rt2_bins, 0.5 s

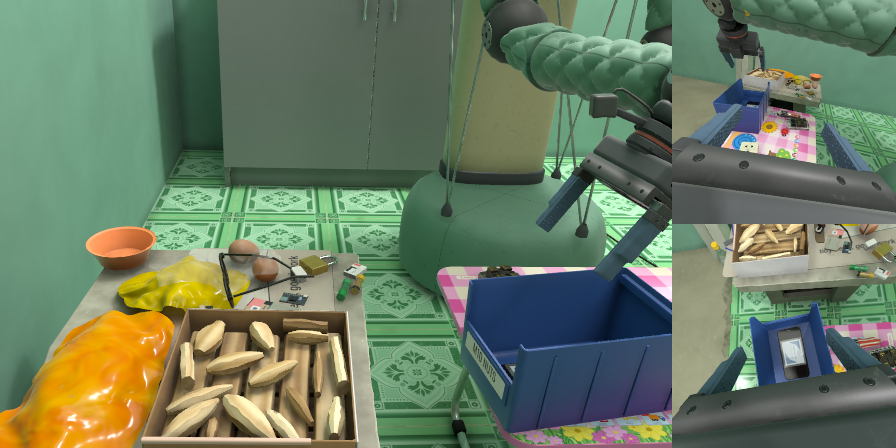R 824 -237 202, 9 -55 -83, -99 -16 0, 110. L 616 75 228, 19 -96 -18, -98 -17 -13, 110. Camera 1405 -564 503, -90 8 -43, 6 100 4

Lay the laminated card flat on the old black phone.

1 128 128 128 128 128 128 1 128 128 128 128 128 128 0
